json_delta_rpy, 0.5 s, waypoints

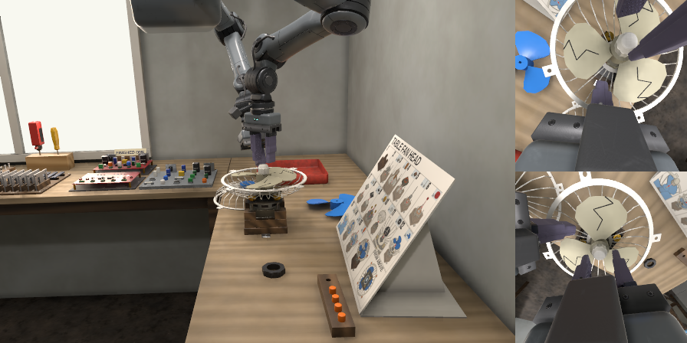R 204 78 207, 0 0 -100, 59 -81 0, 41. L 214 160 150, 8 -49 -87, -99 -16 0, 0. Base. Camera -9 -1040 473, 17 95 -26, 98 -18 -4

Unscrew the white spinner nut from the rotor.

{"right": {"position": {"x": -0.5, "y": 3.0, "z": -5.1}, "rotation": {"roll": 0.3, "pitch": 0.0, "yaw": -1.2}}, "left": {"position": {"x": 0.2, "y": -3.2, "z": -6.1}, "grip": 0.01}}
